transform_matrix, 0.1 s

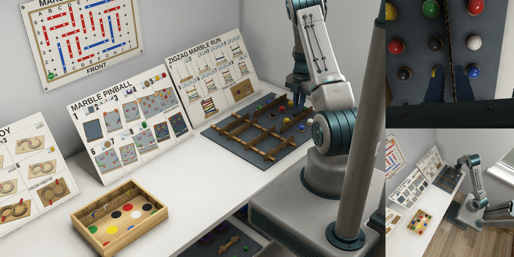R 443 -382 845, 0 1 -100, -100 -4 0, 14. Base. Camera -375 842 1741, 63 -53 -57, -67 -74 -6
matrix: 0.035 -0.999 0.004 0.443 -0.999 -0.035 0.011 -0.382 -0.011 -0.004 -1.000 0.845; gripper: 0.014
base: 0.000 0.000 0.000

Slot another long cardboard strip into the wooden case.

matrix: 0.037 -0.999 0.005 0.443 -0.999 -0.037 0.011 -0.382 -0.010 -0.005 -1.000 0.840
